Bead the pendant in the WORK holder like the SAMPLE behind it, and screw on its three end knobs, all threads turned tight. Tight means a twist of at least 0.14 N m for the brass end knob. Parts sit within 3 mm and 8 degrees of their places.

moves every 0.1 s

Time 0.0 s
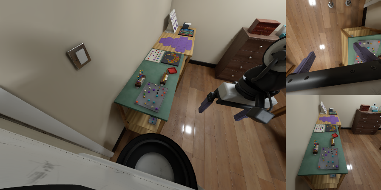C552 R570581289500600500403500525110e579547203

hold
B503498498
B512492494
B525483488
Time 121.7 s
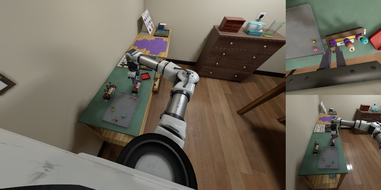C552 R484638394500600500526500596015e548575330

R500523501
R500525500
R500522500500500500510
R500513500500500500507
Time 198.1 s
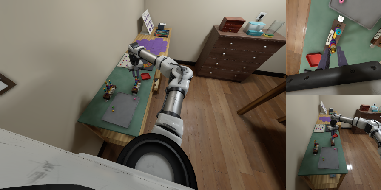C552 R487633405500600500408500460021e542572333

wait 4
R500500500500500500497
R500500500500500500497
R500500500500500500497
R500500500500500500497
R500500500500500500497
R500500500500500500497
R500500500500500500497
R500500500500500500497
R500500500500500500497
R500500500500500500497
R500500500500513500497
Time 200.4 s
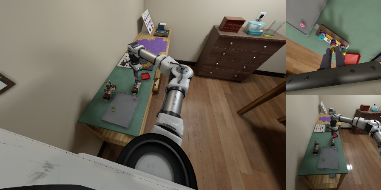C552 R487632405500600500455500589013e541570333

R500500500500561500500
R500500500500561500500
R500500500500562500500
R500500500500562500500
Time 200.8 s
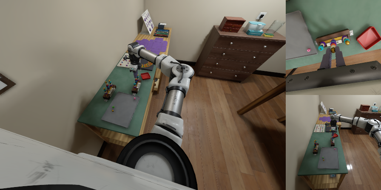C552 R487632405500600500529500596013e542569333

R500501501500562500500e500501500
R500501501500562500500
R500501501500562500500
R500501500500561500500
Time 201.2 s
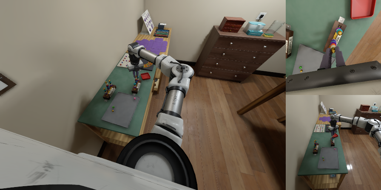C552 R487632405500600500596500528013e541569333

R500501500500561500500
R500501501500562500500
R500501501500562500500
R500501501500562500500
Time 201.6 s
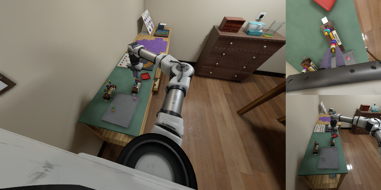C552 R487632405500600500589500454013e541568333

R500501500500562500500
R500501500500562500500
R500501500500561500500
R500501501500561500500e499499500
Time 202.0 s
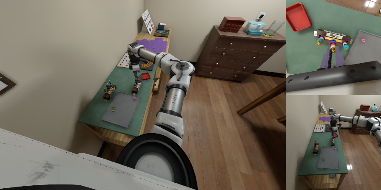C552 R487633405500600500521500402013e541566333

R500501501500562501500
R500501500500549501510
R501500500500525500508
R500500500500507500500
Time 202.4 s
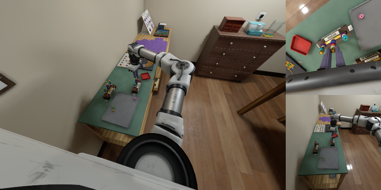C552 R487632405500600500447500415013e541565333

hold
hold
hold
R500500500500487500500
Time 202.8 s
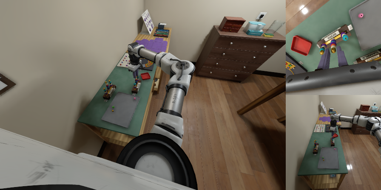C552 R487632405500600500447500415021e541565333

R500500500500464500500
R500500500500446500500
R500500500500439500500
R500500500500438500500
